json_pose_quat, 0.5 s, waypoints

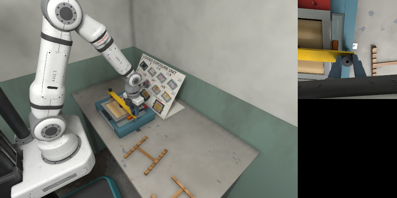R 441 33 121, 0 0 -100, 28 -96 0, 23. Base. Camera 164 -589 735, 40 68 -61, 86 -52 -1
{"arm": {"position": [0.441, 0.033, 0.121], "rotation": [0.002, -0.990, -0.141, -0.001], "gripper": 0.023}, "base": [0.000, 0.000, 0.000]}

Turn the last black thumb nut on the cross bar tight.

{"arm": {"position": [0.440, 0.033, 0.120], "gripper": 0.038}}
